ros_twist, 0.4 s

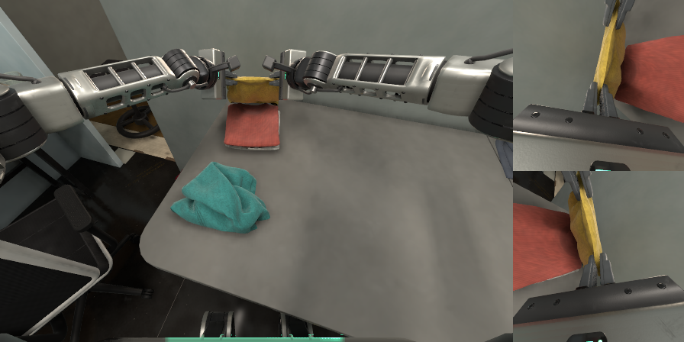R 698 -51 954, 76 39 -51, 56 -1 83, 7. L 700 69 953, 75 -42 -51, -56 2 -83, 7. Base. Head 0 53. Camera 114 0 1282, 61 0 -79, 0 -100 0

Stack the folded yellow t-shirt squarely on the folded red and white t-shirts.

right_twist: {linear: {x: -0.057, y: 0.001, z: -0.051}, angular: {x: 0.00, y: 0.10, z: 0.00}}
right_gripper: {position: 0.007}
left_twist: {linear: {x: -0.056, y: 0.001, z: -0.050}, angular: {x: 0.00, y: 0.09, z: -0.01}}
left_gripper: {position: 0.005}
cmd_vel: {linear: {x: 0.000, y: 0.000}, angular: {z: 0.000}}
head: {pan: 0.00, tilt: 0.00}
